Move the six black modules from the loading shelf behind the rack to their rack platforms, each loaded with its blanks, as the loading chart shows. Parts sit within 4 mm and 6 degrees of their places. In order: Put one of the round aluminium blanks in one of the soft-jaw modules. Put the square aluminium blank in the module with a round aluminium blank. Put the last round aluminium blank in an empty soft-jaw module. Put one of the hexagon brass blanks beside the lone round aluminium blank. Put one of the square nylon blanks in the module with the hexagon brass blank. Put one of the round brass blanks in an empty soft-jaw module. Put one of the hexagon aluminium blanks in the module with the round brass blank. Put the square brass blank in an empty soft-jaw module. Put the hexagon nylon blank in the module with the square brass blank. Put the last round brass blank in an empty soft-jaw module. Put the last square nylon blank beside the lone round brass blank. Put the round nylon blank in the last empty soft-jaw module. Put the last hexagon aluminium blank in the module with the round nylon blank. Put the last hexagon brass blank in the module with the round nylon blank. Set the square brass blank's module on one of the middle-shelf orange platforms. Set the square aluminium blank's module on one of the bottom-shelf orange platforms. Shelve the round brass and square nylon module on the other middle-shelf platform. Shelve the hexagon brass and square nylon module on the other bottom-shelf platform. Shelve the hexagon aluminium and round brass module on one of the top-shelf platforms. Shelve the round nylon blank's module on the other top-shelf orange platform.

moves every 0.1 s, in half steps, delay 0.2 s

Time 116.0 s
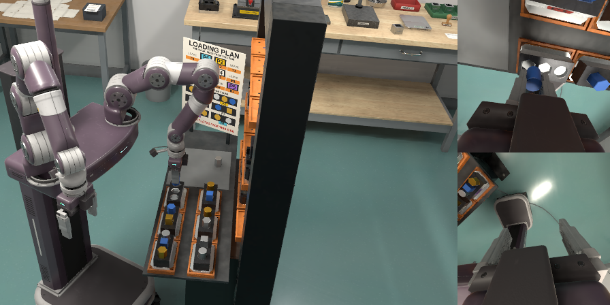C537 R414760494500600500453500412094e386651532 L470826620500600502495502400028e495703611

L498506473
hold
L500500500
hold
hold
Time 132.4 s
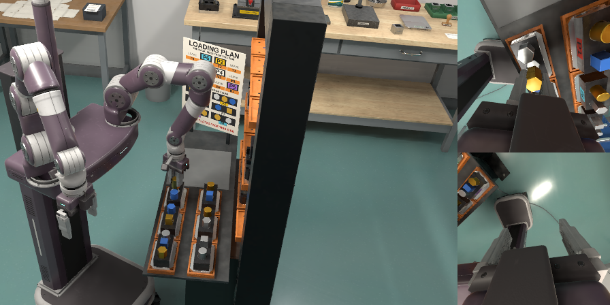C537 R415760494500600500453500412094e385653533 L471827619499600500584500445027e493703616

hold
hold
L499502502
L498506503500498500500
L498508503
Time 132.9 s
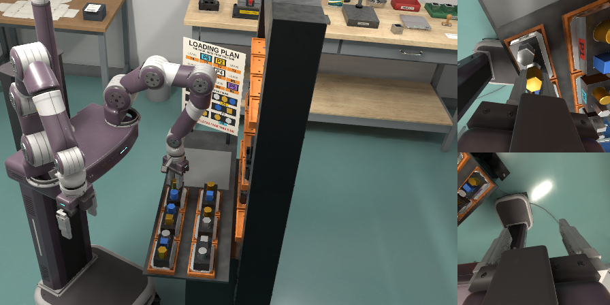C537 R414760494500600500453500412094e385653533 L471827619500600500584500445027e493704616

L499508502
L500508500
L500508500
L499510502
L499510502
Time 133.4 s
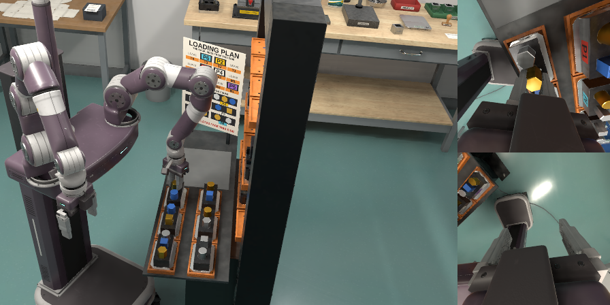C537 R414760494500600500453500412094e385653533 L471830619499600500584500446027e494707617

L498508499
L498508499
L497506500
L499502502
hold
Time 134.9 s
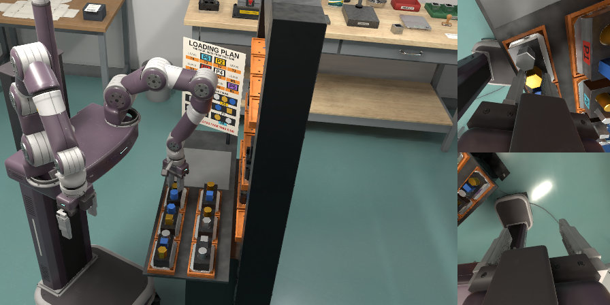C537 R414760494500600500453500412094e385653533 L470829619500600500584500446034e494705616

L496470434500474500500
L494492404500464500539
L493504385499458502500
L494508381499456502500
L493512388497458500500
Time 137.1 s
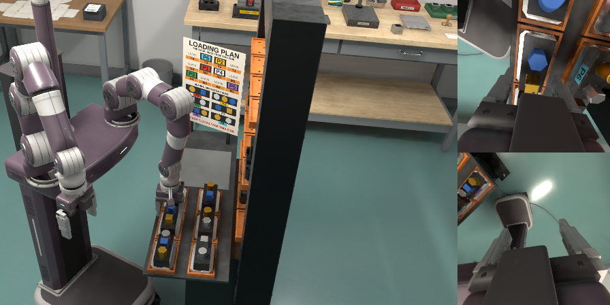C537 R414760494500600500453500412094e385653533 L469833581500600501600500495073e476706575

L499524502
L500508500
hold
L499498502501500498460
L499498502501500498460
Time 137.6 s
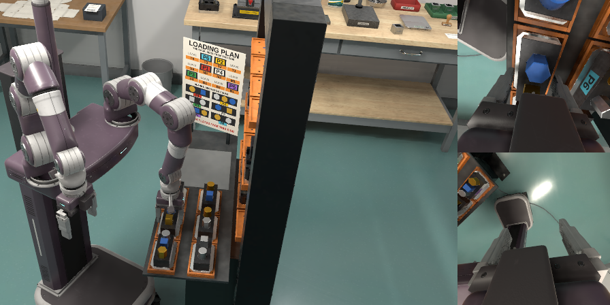C537 R414760494500600500453500412094e385653533 L469839581500600501600500495073e476712574

L499498502500500500460
L499498502500498500490
L499496502500498500490
L499480502499500502490
L499460502
L500432500
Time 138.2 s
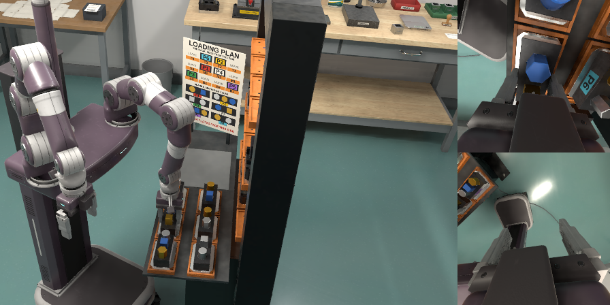C537 R414760494500600500453500412094e385653533 L469839581500600501600500496056e476712573

L499406502
L500396503
L508398509
L527396524
L548392540498500499500
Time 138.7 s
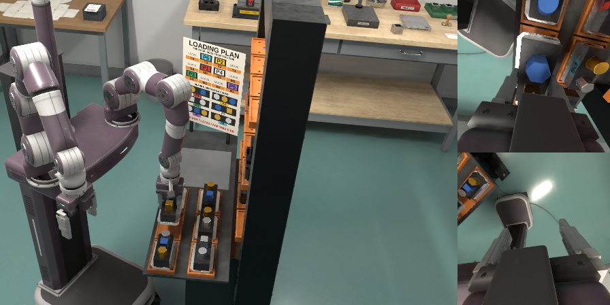C537 R414760494500600500453500412094e385653533 L469816582499600501600501495056e471689580

L559394551
L563398556
L565400556500500497500
L567400557
L567398557499500494500
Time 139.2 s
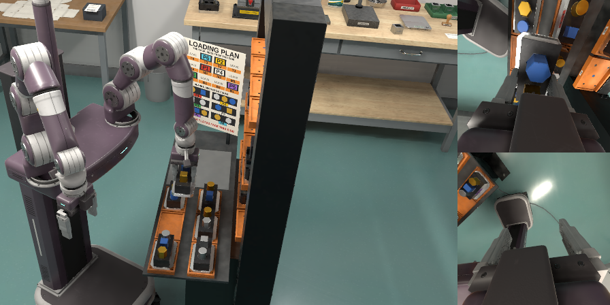C537 R414760494500600500453500412094e385653533 L484791594499600500600501495055e466666604

L567398557499498492500
L565400556
L567402554501500493500
L568414546502500491500
L567428537502500491500
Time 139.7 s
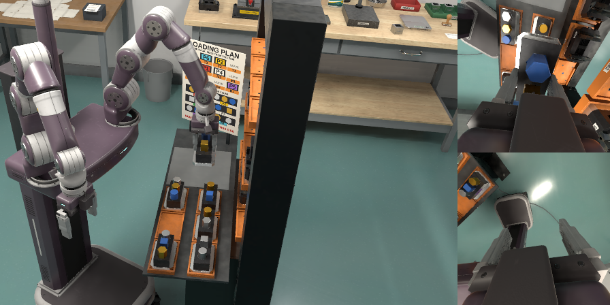C537 R414760494500600500453500412094e385653533 L500768608502600499600498496056e457657617

L557452524
L544472512
L523484503500500497500
hold
hold
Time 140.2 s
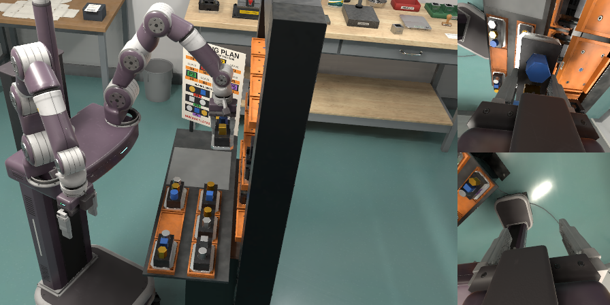C537 R415760494500600500453500412094e385653533 L515757614506600500600494496056e457656621

hold
hold
hold
hold
L497490498
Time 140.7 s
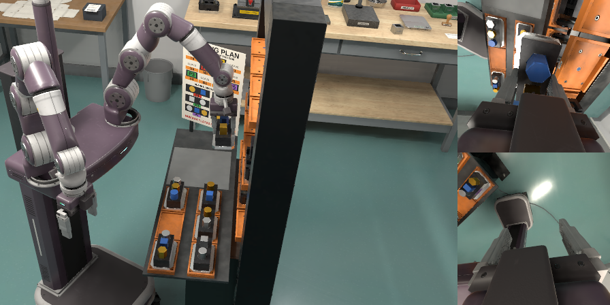C537 R415760494500600500453500412094e385653533 L515757614506600499600494496056e457656621

hold
hold
hold
L512488501501500493500
L528486499500502487500
L550484498499502479500
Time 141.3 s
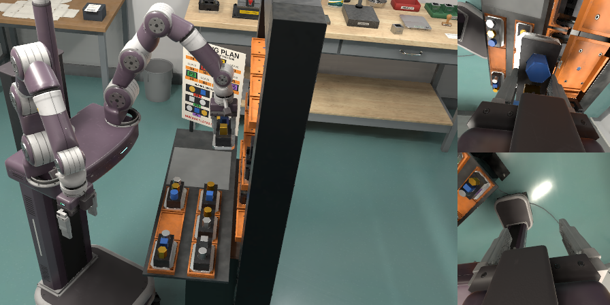C537 R415760494500600500453500412094e385653533 L515757614507600499600493496056e457656621

L565482498499500472500
L572480495499500469500
L572480495497500468500
L561480497499500472500
L545482497499500479500
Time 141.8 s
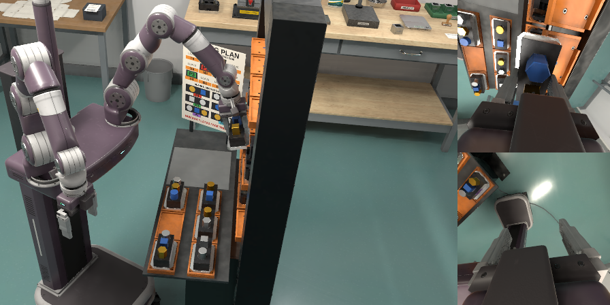C537 R415760494500600500453500412094e385653533 L531756613529596498596471495056e460657621

L532498497
L520502500499500494500
L506506499
L496504499
L487504500
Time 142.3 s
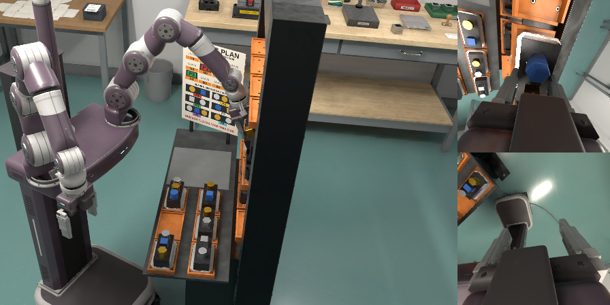C537 R415760494500600500453500412094e385653533 L542757613540592498592460495056e465660621

L489496501
hold
L493492499
hold
hold
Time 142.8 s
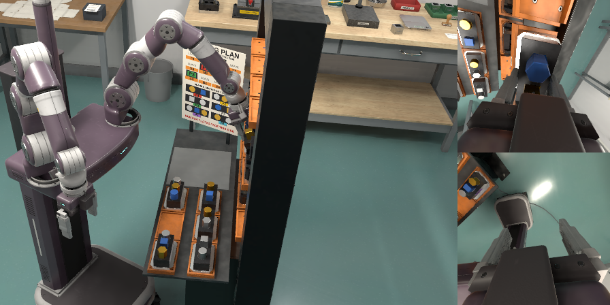C537 R415760494500600500453500412094e385653533 L541759613541591497591459496056e465660621

L493498499501500498505
L496504499
L498510499
L503516500
L508522499
L508526499500500500505
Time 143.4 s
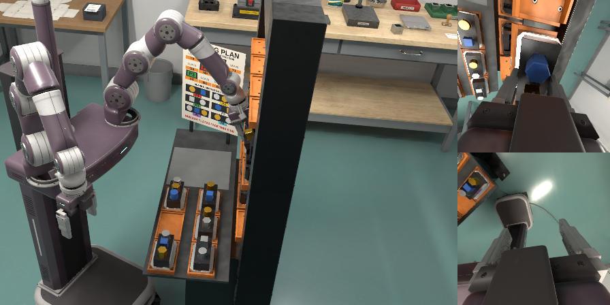C537 R414760494500600500453500412094e385653533 L542759613541591498591459496056e466661620

L508526499500500503505
L508526499500500500505
L504518501500500500505
L503510500500500497505
L502506501500500497505
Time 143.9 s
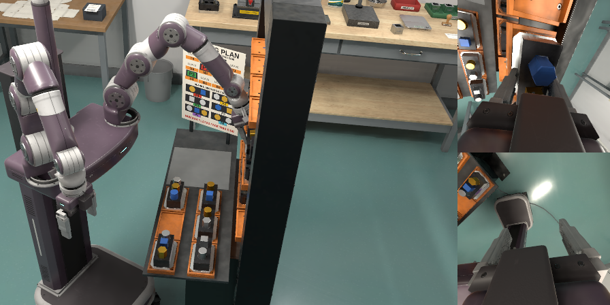C537 R414760494500600500453500412094e385653533 L545762613540592498592460496060e470664620

L502508501500500497514
L502506501500500497510
L497498500
L490486500500500497505
L484474501498500499513
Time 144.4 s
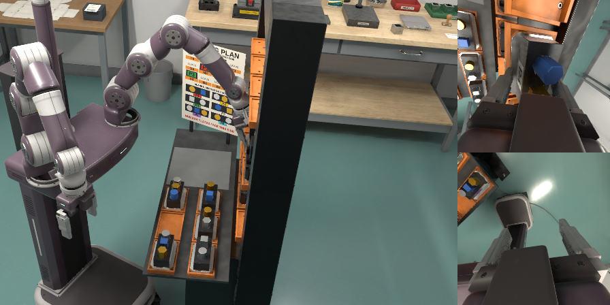C537 R414760494500600500453500412094e385653533 L545764613540592498591460496071e470664620

L478458503500500500500
L475448503
L482462501
hold
hold
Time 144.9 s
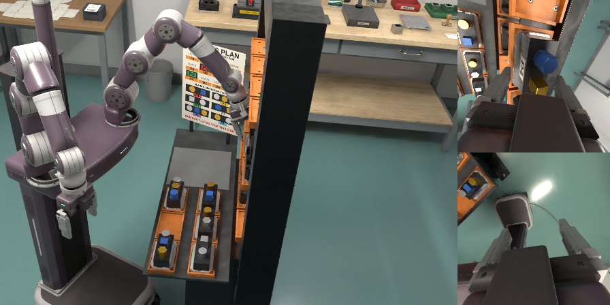C537 R414760494500600500453500412094e385653533 L541754613541591498591459496084e462659621

hold
hold
L472494501498500509500
L442488503497502520500
L409482506498500529500
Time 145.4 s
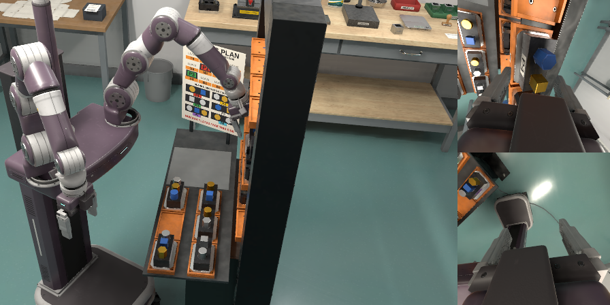C537 R414760494500600500453500412094e385653533 L541754613541591498591459496084e462659621

L385482502502500537500
L383496485505500539500
L397518463505500536496
L430550433502500527500
L463576411499500517496
